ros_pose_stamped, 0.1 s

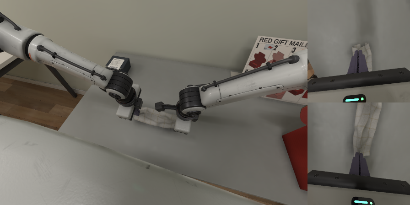R 407 -10 69, 24 2 -97, 97 6 24, 2. L 396 190 68, 24 2 -97, 97 5 24, 2. Base. Head 18 55. Camera 139 22 576, 54 18 -82, 31 -95 0
right_pose: {position: {x: 0.4068, y: -0.0096, z: 0.0691}, orientation: {x: 0.680, y: 0.722, z: 0.090, w: 0.083}}
right_gripper: {position: 0.0021}
left_pose: {position: {x: 0.3962, y: 0.1900, z: 0.0680}, orientation: {x: 0.684, y: 0.720, z: 0.089, w: 0.082}}
left_gripper: {position: 0.0021}
base: {forward: 0.0000, left: 0.0000, turn_left: 0.000}
head: {pan: 0.314, tilt: 0.961}

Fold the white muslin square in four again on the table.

right_pose: {position: {x: 0.3932, y: -0.0098, z: 0.0561}, orientation: {x: 0.680, y: 0.723, z: 0.090, w: 0.083}}
right_gripper: {position: 0.0006}
left_pose: {position: {x: 0.3817, y: 0.1895, z: 0.0560}, orientation: {x: 0.683, y: 0.720, z: 0.089, w: 0.083}}
left_gripper: {position: 0.0014}
base: {forward: -0.0001, left: 0.0000, turn_left: 0.000}
